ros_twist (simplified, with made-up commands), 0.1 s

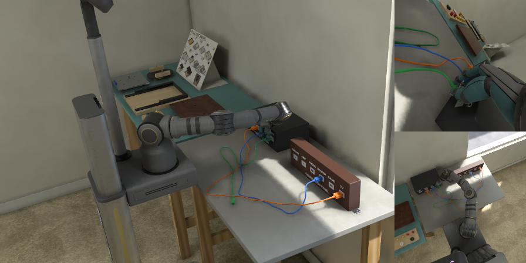R 570 69 63, 9 9 -99, -15 99 7, 4, tips 18 35 103, 24 52 106, 3 50 105. Base. Camera -292 -1544 1080, 28 84 -46, 92 -37 -12

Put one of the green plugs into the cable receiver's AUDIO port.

twist: {linear: {x: 0.006, y: 0.000, z: 0.003}, angular: {x: 0.02, y: -0.07, z: -0.02}}
gripper: {position: 0.000}
thumb: {thumb_x: 0.000, thumb_y: 0.000, thumb_z: 0.000}
index: {index_x: 0.000, index_y: 0.000, index_z: 0.000}
middle: {middle_x: 0.000, middle_y: 0.000, middle_z: 0.000}
cmd_vel: {linear: {x: 0.000, y: 0.000}, angular: {z: 0.00}}
